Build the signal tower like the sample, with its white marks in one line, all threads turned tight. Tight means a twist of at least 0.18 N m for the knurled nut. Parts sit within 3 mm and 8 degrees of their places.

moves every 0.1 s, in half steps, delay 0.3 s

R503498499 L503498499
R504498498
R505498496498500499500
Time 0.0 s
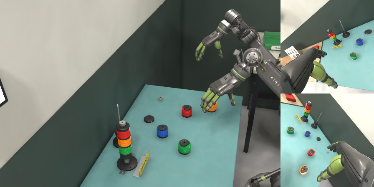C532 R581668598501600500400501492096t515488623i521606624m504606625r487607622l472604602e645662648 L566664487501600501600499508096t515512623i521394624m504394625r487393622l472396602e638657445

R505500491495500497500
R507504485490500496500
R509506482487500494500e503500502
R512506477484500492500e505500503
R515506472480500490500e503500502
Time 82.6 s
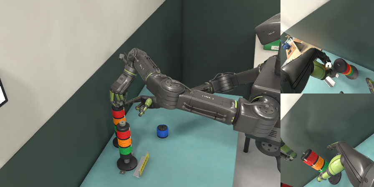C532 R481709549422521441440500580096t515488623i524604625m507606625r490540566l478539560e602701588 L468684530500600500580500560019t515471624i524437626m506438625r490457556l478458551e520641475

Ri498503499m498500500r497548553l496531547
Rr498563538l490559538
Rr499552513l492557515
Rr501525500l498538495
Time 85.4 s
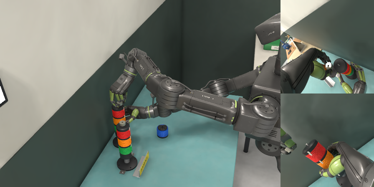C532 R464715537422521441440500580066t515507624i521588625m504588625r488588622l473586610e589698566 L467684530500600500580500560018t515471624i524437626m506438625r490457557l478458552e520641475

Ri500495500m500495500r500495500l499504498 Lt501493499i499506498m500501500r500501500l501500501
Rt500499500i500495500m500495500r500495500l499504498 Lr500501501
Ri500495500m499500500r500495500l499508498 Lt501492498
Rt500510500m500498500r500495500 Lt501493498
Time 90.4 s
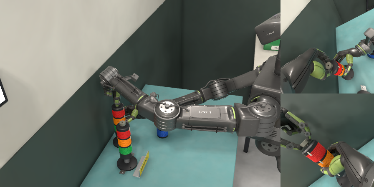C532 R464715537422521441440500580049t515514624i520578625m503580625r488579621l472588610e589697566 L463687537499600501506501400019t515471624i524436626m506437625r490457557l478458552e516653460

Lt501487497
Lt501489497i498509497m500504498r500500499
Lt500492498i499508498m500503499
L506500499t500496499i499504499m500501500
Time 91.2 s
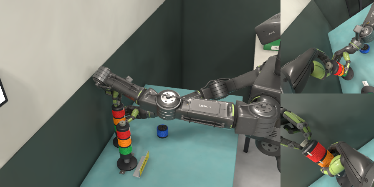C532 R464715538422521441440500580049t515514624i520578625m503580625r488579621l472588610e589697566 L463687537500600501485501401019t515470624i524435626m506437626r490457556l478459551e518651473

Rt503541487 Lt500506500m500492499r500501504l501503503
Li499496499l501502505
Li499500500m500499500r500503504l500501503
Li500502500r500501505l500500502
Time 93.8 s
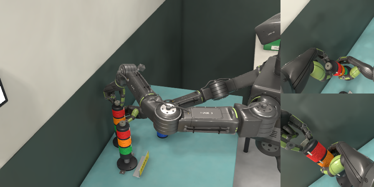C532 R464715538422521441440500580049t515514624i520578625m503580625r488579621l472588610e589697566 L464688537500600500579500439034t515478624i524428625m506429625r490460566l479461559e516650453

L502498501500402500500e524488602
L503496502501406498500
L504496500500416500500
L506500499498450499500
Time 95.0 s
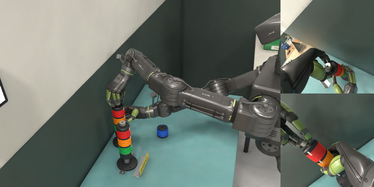C532 R464715538422521441440500580049t515514624i520578625m503580625r488579621l472588610e589697566 L464687538500600500580500560034t515478624i524428625m506429625r490460566l479461559e524645487

hold
Lt500499500i500501500
L505498496500502500500t500495500i500505500m500504500
L507498493502504501500
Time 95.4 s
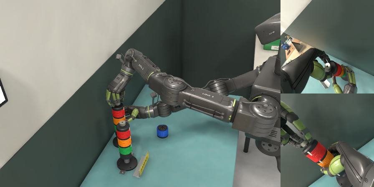C532 R464715538422521441440500580049t515514624i520578625m503580625r488579621l472588610e589697566 L463687538500600500580500560034t515478624i524428625m506429625r490460566l479461559e524645487

L507496493502504501500t500495500i500505500m500504500
L505496496500508500500t500496500i500505500m500504500
L504496500500522500500t500499500i500504500m500504500
L502498501500540500500t500501500i500503500m500504500
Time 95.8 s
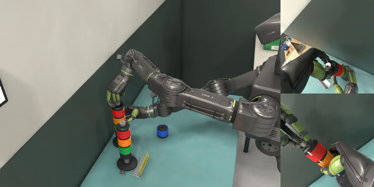C532 R464715538422521441440500580049t515514624i520578625m503580625r488579621l472588610e589697566 L464688537500600501581500558026t515474624i524433625m506432625r490460566l479461559e523645485

L501498498500564500500t501491498i499504499m500503499r500500499l500500499e477500431
L503498499499584502500t501483495i499506498m500505498r500500497l501500497
Rt503541487r500495500 L503496499499594502500t501485496i499504498m500503498
L502498501500596500500t500485496i499506498m500504498r500500497e486512423
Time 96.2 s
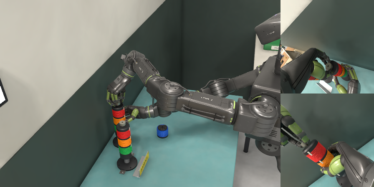C532 R464715538422521441440500580049t515514624i520578625m503580625r488579621l472588610e589697566 L464687537500600500592500538022t515474625i524437626m506436625r490460566l479461559e520645478

L502496501500596500500t500484495i499508497m500505497r500500497l501500498
L502496501500594500500t500481494i499510497m500507497l501500498
L502496504500592500500t500479493i499511497m499508497r500500497l500500498
L502496504500590500500t501477491i498512496m499509496r500500497l500500498
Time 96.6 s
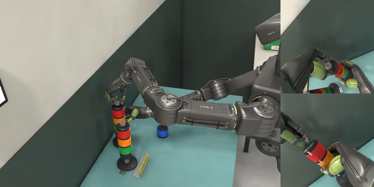C532 R464715538422521441440500580049t515515624i520578625m503580625r487579622l472588610e589697566 L464688537500600500595500470019t516470624i523436625m506436624r490460563l479461557e516647460

L502496504500588500500i498511496l500500498
L503496502500586500500t501477492i498512496m500510496r500499497l500499498
L503496502502576501500l500499498
R504498500 L503496502502558501500
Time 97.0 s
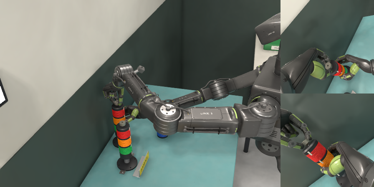C532 R464715538422521441440500580049t515515624i520578625m503580625r487579622l472588610e589697566 L463687538500600500555499417017t516469624i524437625m505437624r490460560l479461554e515652453

L504496500499546502500t501478493m500509497r500499499l500499499
L504496500499544502500t500479493i498511497m500508497
L503496502500538500500t500480493i498510497r499499499l500499499
L506498501500522500500t500482494m500507497r499499499
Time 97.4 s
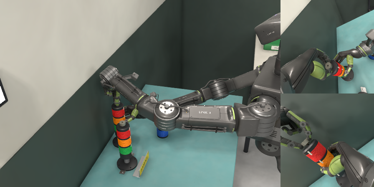C532 R464715538422521441440500580049t515515624i520578625m503580625r487579622l472588610e589697566 L463687538500600501508501400017t516470624i524437625m506437624r490459557l479460552e516654462

L507498500499508502500t500483495i498509497m500507498
Lt500484495m500506498r500498499
hold
Lt499485496i499508498
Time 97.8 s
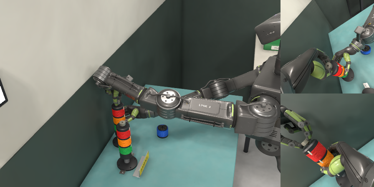C532 R464715538422521441440500580049t516515624i520579625m503580625r487579622l472588610e589697566 L463687538500600501486501401018t516470624i524437625m506437624r490458556l478459551e518651474

Lt499489497i499506498m500504498
L506498501500498500500t500497500i500502500m500501500r500501500
L504498500500492500500t500501500i500498500m500499500
L504498498499476502500t500503500i500496500m500496500
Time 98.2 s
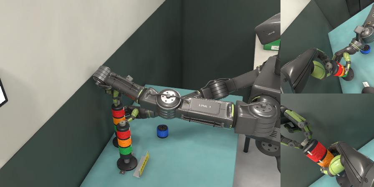C532 R464715538422521441440500580049t516515624i520579625m503580625r487579622l472588610e589697566 L463687538500600501486501401018t515470624i524437625m506437625r490457556l478459551e519651474

L504498498499458502500t500504499i500494500m500494500r500500501e485512429
L504498498500438500500t500505499i500493500m500493500r500500503l500501503
L506498499501422498500t500505499i500495500r500501504
L504496500502416501500t500502500r500502507l501502506
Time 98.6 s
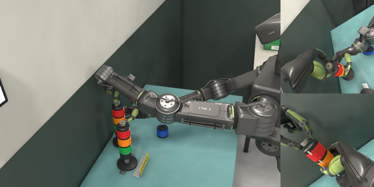C532 R464715538422521441439500580049t516515624i520579625m503580625r487579622l472588610e589697566 L463687538499600500498500400024t515474625i524435625m506435625r490458556l478459551e517653469

L504496500502414501500r500500504l500500504
L506496501503412499500r500500504l500500502
Rt501540487m501487498r500494499 L504496500503410499500r500500502l500500502e502472515
L503498502502406501500
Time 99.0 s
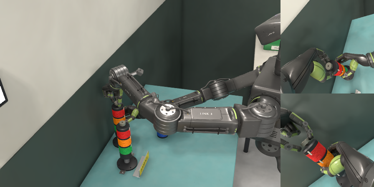C532 R464715538422521441440499580049t515515624i520579625m503580625r487579622l472588610e589698566 L463687537500600499553500415035t515479624i524429625m506429625r490459561l478460555e515652454

L502496501500404500500r500500502
L504498500500404500500r500500502l500500502
L504498500500404500500e517484586
L504498500500404500500r500501501l501500501
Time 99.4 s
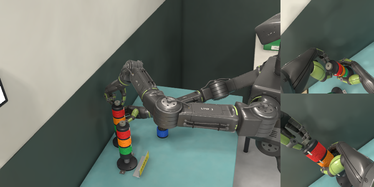C532 R464715538422521441440500580049t515515624i520579625m504580625r487579622l472588610e589698566 L463688537500600500595500467034t515478624i524429625m506429625r490459564l478460558e516647456

L504496500500402500500
L507500500501424498500
L509500501501464498500
hold
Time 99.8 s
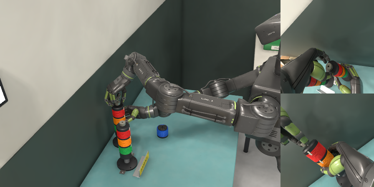C532 R464715538422521441440500580049t515515624i520579625m504580626r487579622l472588610e589698566 L463687537499600500593501538034t515478624i524429625m506429625r490460566l479460559e519644473

hold
hold
hold
L502498501t500496500i500504500m500504500
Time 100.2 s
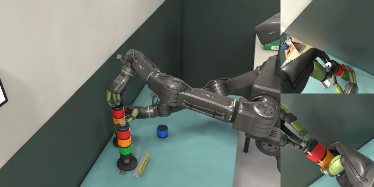C532 R464715538422521441440500580049t515515624i520579625m504580626r487579622l472588610e588697566 L464687537500600501580500560034t515478624i524429625m506429625r490460566l479460559e523645485

L502498501500504500500
Li500504500
L503496499499508502500t499497500i500505500m500504500
L503496499499522502500t499497500
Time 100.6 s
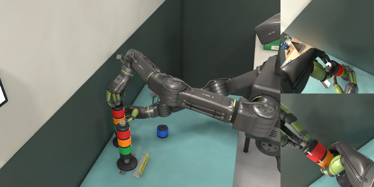C532 R464715538422521441440500580049t515515624i520579625m504580626r487579622l472588610e589697566 L464688537500600501580500559031t515476624i524430625m506431625r490460566l479460559e523645485

L503498499500542500500t500497500i500504500m500504500
L501498498500566500500t500501500i499500500m500499500e475496430
L501498498498584499500t501491498i499504499m500503499r500500498l500500499
L503496499498592499500t502480494i498509497m500508497r500500497l500500497
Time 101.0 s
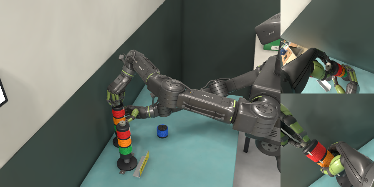C532 R464715538422521441440500580049t515515624i520579625m504580626r487579622l472588610e589697566 L464688538500600500588500548022t515473624i524436625m506435625r490460566l479460559e522645482

L502496501500596500500t502472490i498513495m500512495
L502496501500596500500t501475491m500510496r500500497e491516435
L502496501500594500500t501474491i498514496m500511496r500500497l501500498
L502496501501592498500l501499498
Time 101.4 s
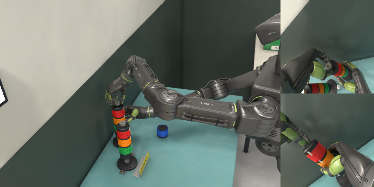C532 R464715538422521441440500580049t515515624i520579625m504580626r487579622l472588610e589697566 L464688537500600499599500488018t517471624i523437625m506437624r490460564l479460557e517645465

L501496503501590498500t500476491i499513496m500510496r500500497l500499498
L501498503502588501500t500479492i499512496m499509496r500500497l500500498
L502498504502586501500t499482494i499509497m499507497l500500498
L503498502501574498500t499484495i498508497m500506498r500499497l500499498
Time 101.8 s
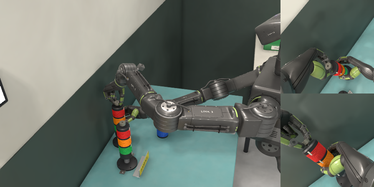C532 R464715538422521441440500580049t515515624i520579625m504580626r487579622l472588610e589698566 L463688538501600499568499427017t517470624i523438625m506438624r490460561l479460555e516649454

L503496502501556498500t499486496i498507498m500505498l500499498
L503498502500544500500m500504498
L503498502500540500500t499486496i499507498r499499499l500499499
L504496500500538500500
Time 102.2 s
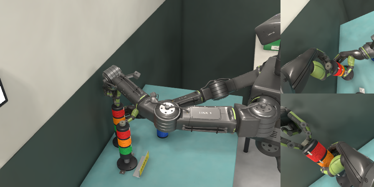C532 R464715538422521441440500580049t515515624i520579625m504580626r487579622l472588610e588698566 L463688538500600500517500401018t516471624i524438625m506438624r491460558l479459552e516654459

L506498501500528500500r499498499
Lt499485495i499508497m500506498
Lt499484495
Li498509497
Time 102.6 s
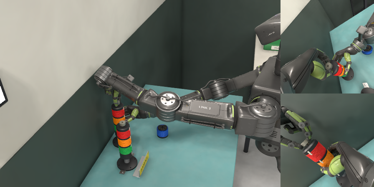C532 R464715538422521441440500580049t515515624i520579625m504580626r487579622l472588610e588698566 L463687538500600500489500401018t516471624i524437625m506438624r490459556l478458551e518652471

Li498508498
Lt499493498i499504499m500503499
L506498501500496500500t500501500i501500500m500499500
L504498500500482500500t500503500i501498500m500497500
